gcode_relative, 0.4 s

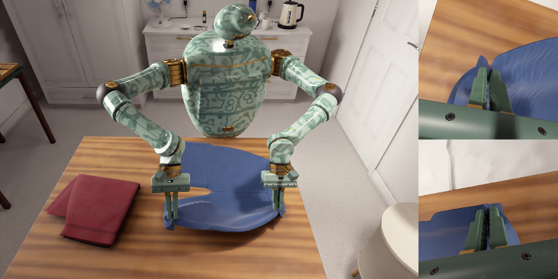R 656 -316 171, 59 -9 -80, -17 -99 -1, 7. L 646 40 96, 51 -12 -85, -18 -98 3, 6. Base. Camera 1145 -309 866, -75 16 -64, 21 98 0

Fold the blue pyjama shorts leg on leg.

T1 G91 G1 X-36.9 Y9.0 Z43.7 A-0.3 B-2.1 C0.9 S4.7
T2 G91 G1 X-17.0 Y4.6 Z24.4 A-0.6 B-2.4 C0.9 S7.1
